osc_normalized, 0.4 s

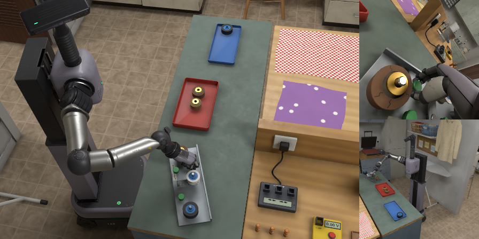R 492 -320 932, 0 0 -100, 98 -20 0, 15, tips 12 25 104, 20 52 105, 5 53 105, -9 36 47. Base. Camera 563 -1171 2381, -6 60 -80, 100 1 -7

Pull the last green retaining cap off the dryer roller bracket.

[0.000, 0.000, 0.000, 0.000, 0.000, 0.000, 0.47, -0.007, -0.085, 0.014, 0.003, 0.048, 0.006, 0.000, 0.055, 0.008, 0.000, 0.000, 0.000, 0.000, 0.000, 0.000]
